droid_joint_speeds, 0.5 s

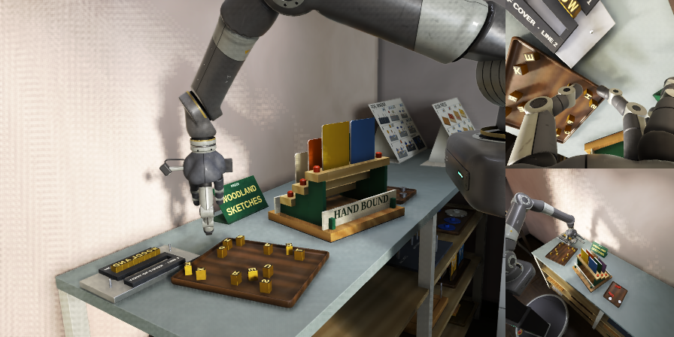R joints -15 61 -44 86 32 61 9, 671 -154 961, 2 -3 -100, 35 -94 4, 24, tips 0 -25 175, 30 125 157, 0 23 178, -30 123 158. Torso joints 900. Base. Camera 293 763 1297, 27 -94 -21, -96 -26 -5

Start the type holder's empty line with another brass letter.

[-0.03, 0.03, -0.17, 0.31, 0.29, -0.06, 0.43, 0.84, 0.000, 0.000, 0.000, 0.000, 0.000, 0.000, 0.000, 0.000, 0.000, 0.000, 0.002, -0.002, 0.001, 0.000, 0.000, 0.000]
